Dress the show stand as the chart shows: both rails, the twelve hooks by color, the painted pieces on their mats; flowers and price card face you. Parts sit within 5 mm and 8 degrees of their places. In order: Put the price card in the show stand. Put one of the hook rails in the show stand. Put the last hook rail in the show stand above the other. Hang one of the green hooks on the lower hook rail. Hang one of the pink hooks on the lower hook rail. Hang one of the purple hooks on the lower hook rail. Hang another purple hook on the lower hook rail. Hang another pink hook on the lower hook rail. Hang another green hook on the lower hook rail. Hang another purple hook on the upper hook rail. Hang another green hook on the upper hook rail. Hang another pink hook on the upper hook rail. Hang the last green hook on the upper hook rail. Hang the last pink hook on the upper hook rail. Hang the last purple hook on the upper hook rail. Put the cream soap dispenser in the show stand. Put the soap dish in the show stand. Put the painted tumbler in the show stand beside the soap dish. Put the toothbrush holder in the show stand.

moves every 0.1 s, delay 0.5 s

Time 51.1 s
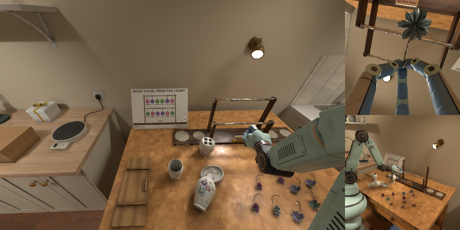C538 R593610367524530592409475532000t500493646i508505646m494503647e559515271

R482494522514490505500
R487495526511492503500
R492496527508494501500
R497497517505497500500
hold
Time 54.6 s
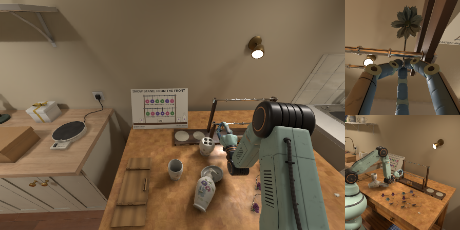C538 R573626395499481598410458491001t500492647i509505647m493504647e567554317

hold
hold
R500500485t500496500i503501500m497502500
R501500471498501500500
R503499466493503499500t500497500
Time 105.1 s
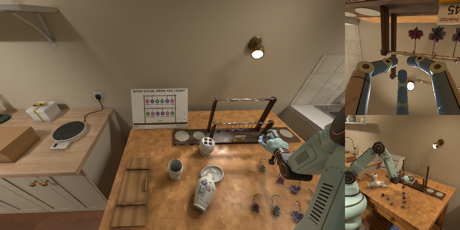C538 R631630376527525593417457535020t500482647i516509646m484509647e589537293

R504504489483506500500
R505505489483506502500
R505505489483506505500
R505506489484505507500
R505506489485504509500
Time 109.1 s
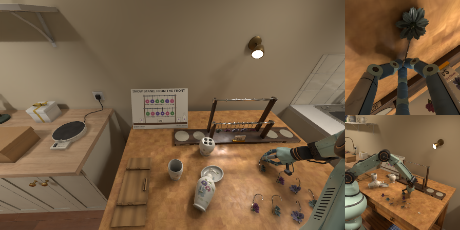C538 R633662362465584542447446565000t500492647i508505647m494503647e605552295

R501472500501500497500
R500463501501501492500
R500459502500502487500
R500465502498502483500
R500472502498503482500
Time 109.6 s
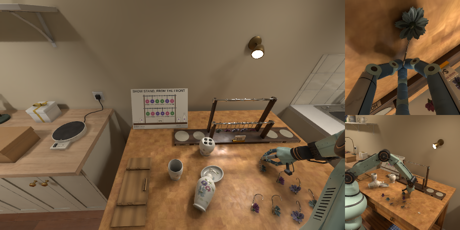C538 R633661362465584542447446565000t500493646i508505646m494504646e605552295

R501478502499503482500
R501481502500503483500
R501482502501503483500
R501482501502503482500
R501483501503503482500
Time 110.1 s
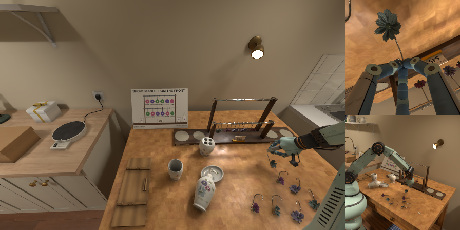C538 R634642362486590542438459567000t500493647i509504646m494504646e593537289

R501484502505503483500
R502484502507502484500
R503484501508501484500
R504484502510501485500
R503484503512500486500
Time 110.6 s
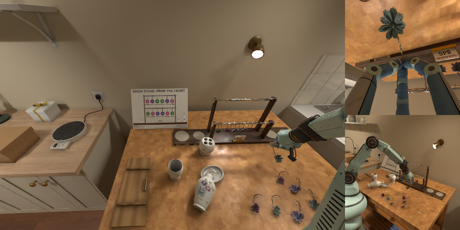C538 R636631363518588544432479571000t500493647i509504646m494504646e580526283

R504485502513499488500
R504486503515498490500
R505487504516497492500
R505487505516496493500
R504488506517495495500
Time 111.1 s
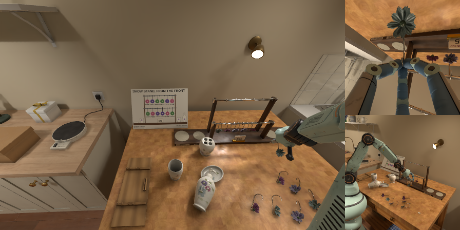C538 R638622365543571555430488570000t500493647i508505646m494504646e572521279

R504489506517494497500
R504489507516493498500
R504491508516492499500
R503492509516491501500
R503493510516491502500
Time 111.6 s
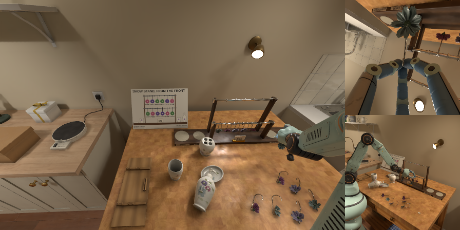C538 R640613367550544575424481562000t500493646i508505646m494504646e572520277

R503493511516490502500
R503493513515489502500
R503492518514489502500i495498498
R503493522513489501500
R501495526510490499500
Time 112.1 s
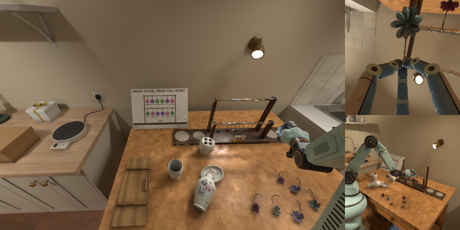C538 R642607372538518591416466542000t500493646i508505646m494504646e580525281

R500496527508493497500
R500497516504497498500
R500499505
hold
hold
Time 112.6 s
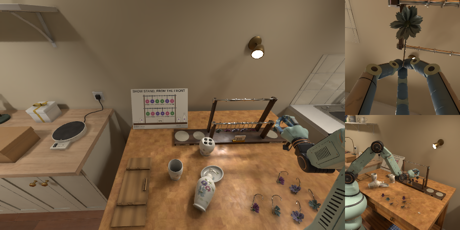C538 R642603382518495598411456514000t500493646i508505646m494504646e591534287

R498496515500497500500
R496493530501494501500
R496495538501494501500
R496500539500496500500
R497507536
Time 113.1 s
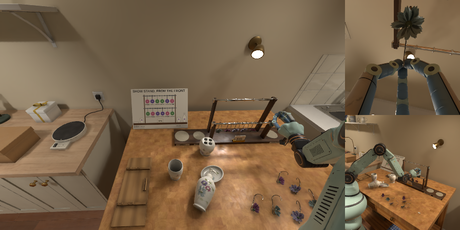C538 R642602388514489598410457508000t500493646i508505647m494504646e594540292

R498515528
R500522517
R500526507
R500526499
R500525493
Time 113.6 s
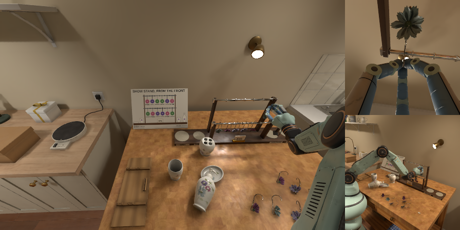C538 R640600405506488599410457500000t500493646i508505647m494504646e594545298

R500523489i495496497m502499499
R501522487
R502515483
R503510480
R504508481
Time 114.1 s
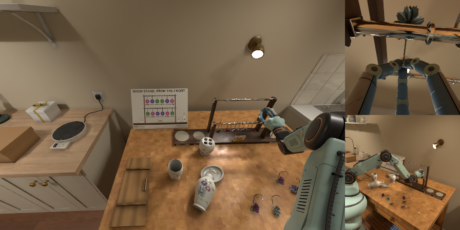C538 R640612411506489599410457500000t500493646i508505647m494504646e597556305

R505509483
R504510489
R502511494t500502499i496498498m502499499
R501508497t500501500i499499500m501500500
R501503499t500499500i501501500m499501500
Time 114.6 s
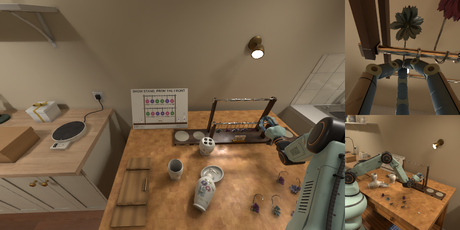C538 R641621402506489599410457500000t500493646i508505646m494504647e600559304

Rt500497500i503501500m497502500
Rt500495500i504502500m495503500
Rt500494500i505503500m495503500
Ri503502500m496502500
Ri501500500
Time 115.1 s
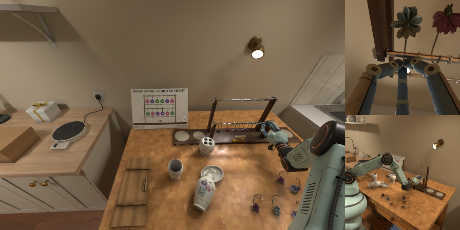C538 R642626398506489599410457500001t500492647i509505647m493504647e603561303

hold
Rt500498500i501501500m498501500
R500500490500500501500t500497500i502502500m497502500
R501500475499501501500t500497500
R500500464495503503500i502501500
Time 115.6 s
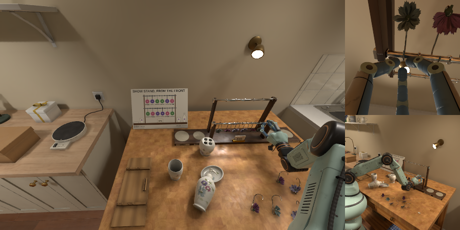C538 R643626398506489599410457500013t500486647i513508647m488507647e603561303

R499500459491504507500
R497500460488505509500
R496501467486505508500
R495501472485505508500
R495501475485505508500
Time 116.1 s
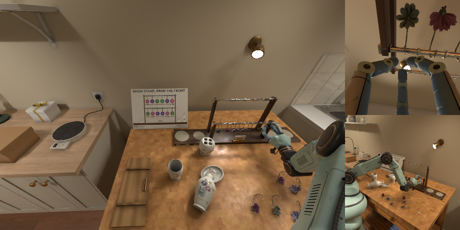C538 R643627390508490599410456503018t500483647i515509647m485509647e604559301

R495501477484506508500
R494501477484506507500
R493501477484506506500
R493502477484506506500
R493502476484507505500
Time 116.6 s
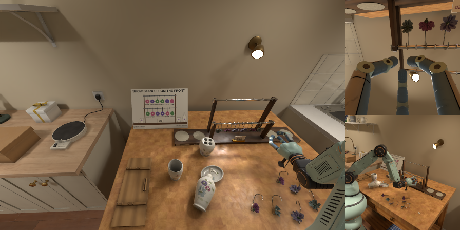C538 R641628371517516597419446523020t500482647i516509647m485509647e599542290

R493503476484508505500
R491503475484508505500
R491503475485508504500
R492504475484509503500
R492505476484509503500
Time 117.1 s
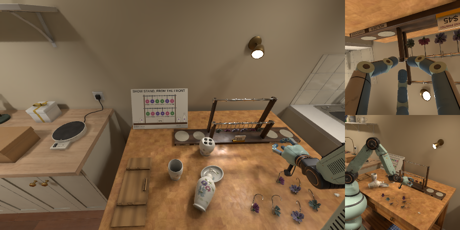C538 R638630358524546585431446548020t500482647i516509647m485509647e588528280

R492505476484509502500
R493506477484509501500
R493507478484509500500
R493508478484509500500
R494509479484509500500
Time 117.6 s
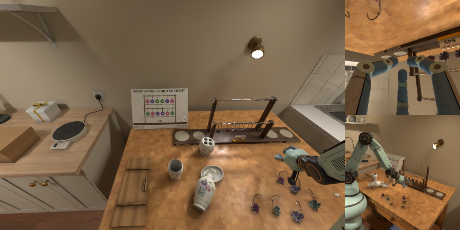C538 R634632343532570564444459573020t500482647i516509647m485509647e576519272

R495509480484509498500
R496510483484508497500
R497510484484509497500
R499511484485509497500
R500513483485508496500
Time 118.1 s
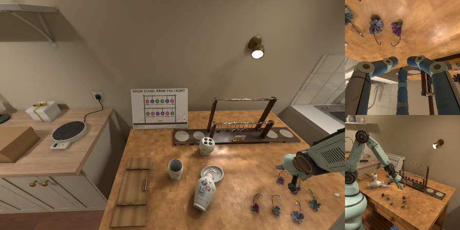C538 R630636330539585535459483590020t500482647i516509647m485509647e568516269

R503518482484508496500
R506521482484508497500
R509525484487507499500
R511526487491506500500
R509518492496504501500
